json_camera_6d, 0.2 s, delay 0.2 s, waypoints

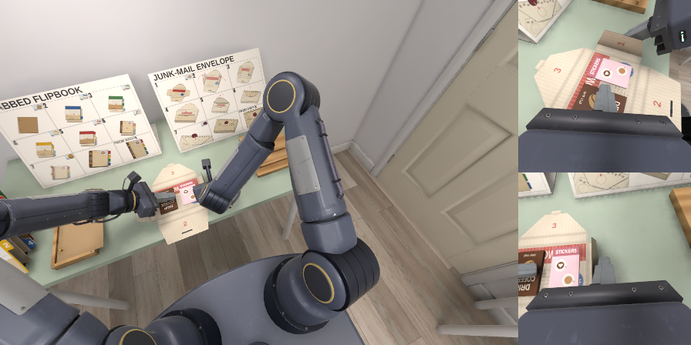R -176 39 802, -28 -13 95, 92 -32 22, 0. L -303 82 769, 59 -1 81, 62 65 -44, 0. Base. Camera 703, 0 -57 -82
{"right": {"position": [-0.176, 0.039, 0.802], "rotation": [-0.279, -0.937, -0.212, 0.919, -0.324, 0.224], "gripper": 0.000}, "left": {"position": [-0.303, 0.082, 0.769], "rotation": [0.520, -0.762, -0.386, 0.619, 0.647, -0.444], "gripper": 0.000}, "base": [0.000, 0.000, 0.000]}

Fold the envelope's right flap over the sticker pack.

{"right": {"position": [-0.183, 0.043, 0.804], "rotation": [-0.281, -0.936, -0.213, 0.918, -0.326, 0.224], "gripper": 0.000}, "left": {"position": [-0.303, 0.086, 0.772], "rotation": [0.517, -0.769, -0.376, 0.627, 0.640, -0.445], "gripper": 0.000}, "base": [0.000, 0.000, -0.001]}
